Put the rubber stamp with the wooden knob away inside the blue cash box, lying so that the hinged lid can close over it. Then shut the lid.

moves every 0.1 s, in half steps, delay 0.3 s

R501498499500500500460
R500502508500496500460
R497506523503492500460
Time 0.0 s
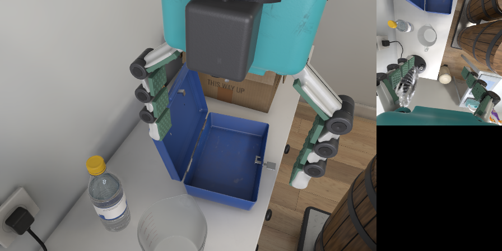C546 R508553291500600500591500458116

R495516548503482500500
R488526572504472499460
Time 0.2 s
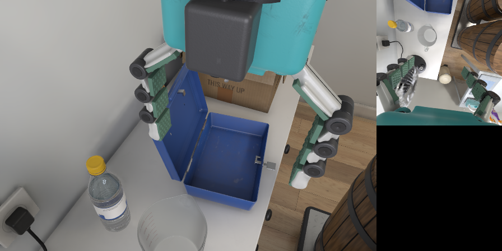C546 R508554291500600500591500459116

R484532594507466498460
R483534598507464498466
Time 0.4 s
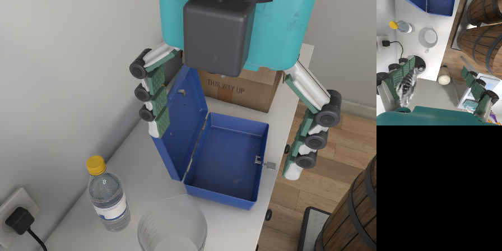C546 R508555294500600501593500462110

R486534598507464498500
R483534598508464500500
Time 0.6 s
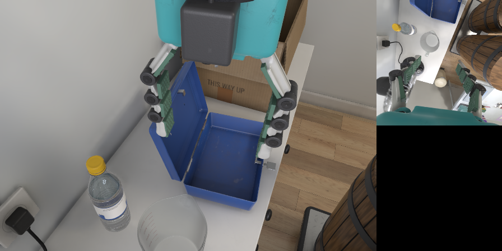C546 R506558303501600502596500473085

R483534598508464500500
R483534598508464500500
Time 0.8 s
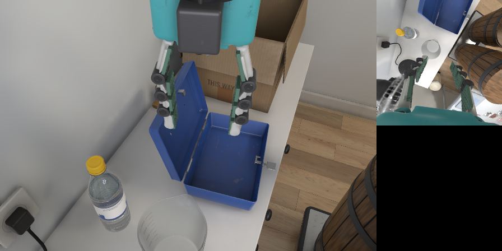C546 R504562314501600505599500487058

R482534599510464498500
R483534598508464497500
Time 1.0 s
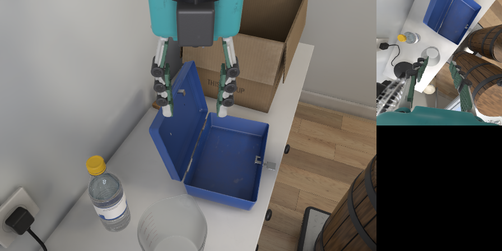C546 R502566324500600507600500500058

R483534598507464498500
R483534598508464500500
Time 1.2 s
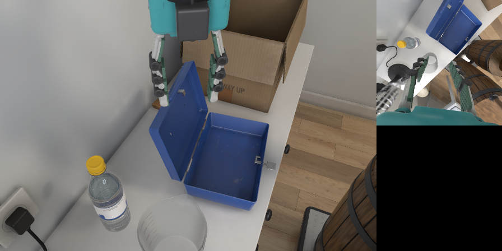C546 R500570335499599510599499514058

R483534598508464500500
R483534598508462500500
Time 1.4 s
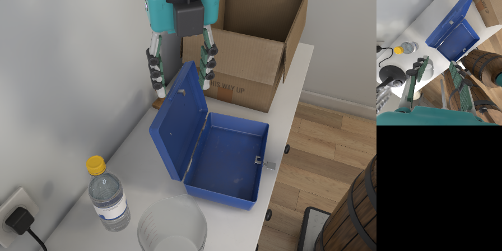C546 R498575346499599512596498527058

R483534598507462498500
R483534598507464498500
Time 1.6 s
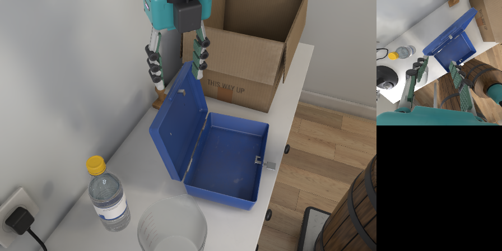C546 R496579356497599515592497540058

R482534599508464500500
R483534598510464498500
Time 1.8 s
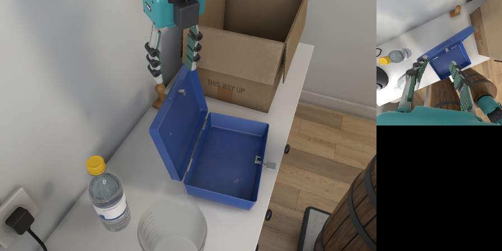C546 R494583367495599517585495552058

R482534596510464498500
R482534596507464498500
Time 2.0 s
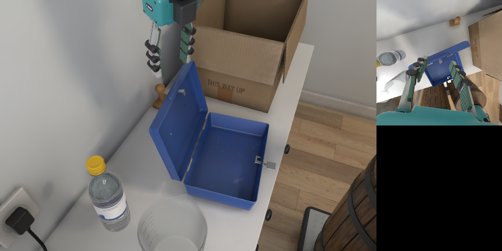C546 R492587378494598518577493563058

R483538595507464498500
R483546592508464500500
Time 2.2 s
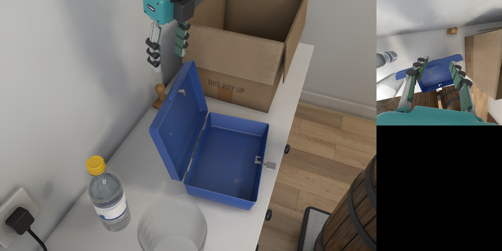C546 R490591388492598520568491573058

R484558582507466501500
R485570570506470500500
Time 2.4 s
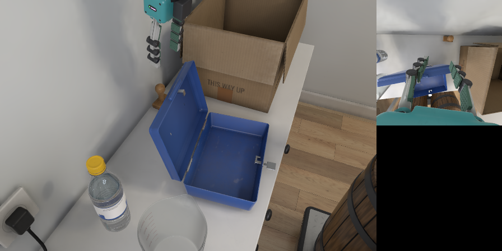C546 R488595399490597521558489581058

R487580554506474500500
R491588541506480500500
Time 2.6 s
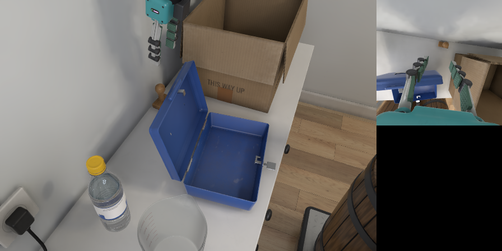C546 R486600409487597522546486588058

R493582527504484499500
R495568520504486499500
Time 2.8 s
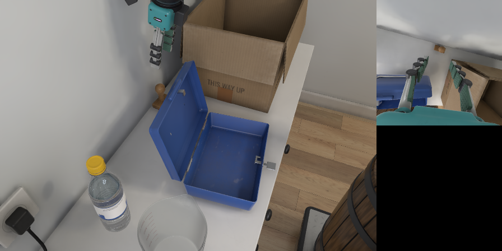C546 R484609416485596522537485592058

R497548514503490500500
R500530508
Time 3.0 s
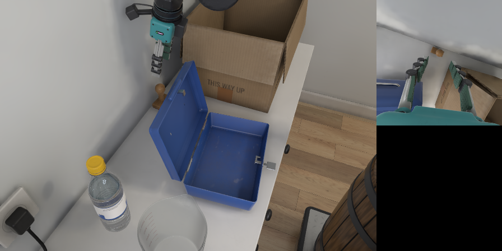C546 R483619420483596523530483594058

R500514503500498500500
hold
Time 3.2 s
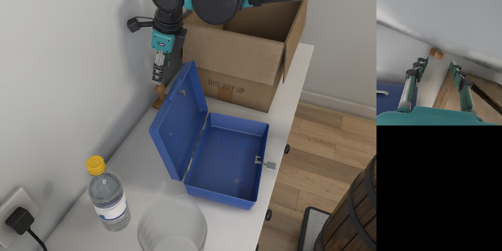C546 R482626422483596523525482595058

hold
hold
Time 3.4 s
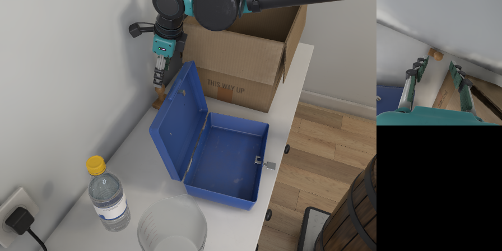C546 R482629423482596523524482595058

hold
hold
R501494499
